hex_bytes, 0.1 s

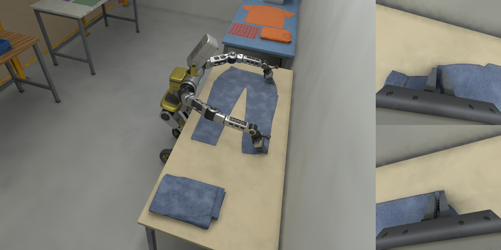R 599 1387 1128, 57 80 -19, -32 0 -95, 7. L 844 1387 1924, 57 80 -19, -32 0 -95, 11. Base. Camera 2205, 3 72 70, 100 -4 0

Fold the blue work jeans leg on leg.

7F17EF80480C7F0809FAB8008097FF800800800F22800800800
